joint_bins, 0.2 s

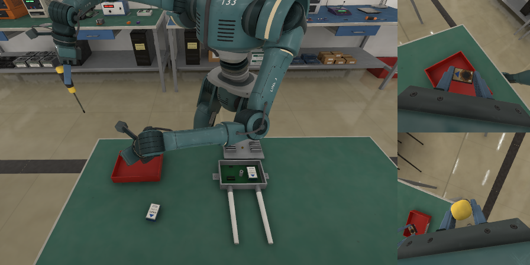R joints 106 52 -108 93 -97 71 -127, 566 -306 246, 35 -7 -93, -19 -98 1, 33. L joints 40 13 -33 71 -111 79 -63, 534 21 77, 2 -70 -72, -100 -3 1, 45. Torso joints 442. Base. Camera 687 502 591, -51 -52 -69, -71 70 -1

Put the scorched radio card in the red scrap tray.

128 128 128 128 128 128 128 0 129 133 131 123 135 132 117 80 128 128 128 128
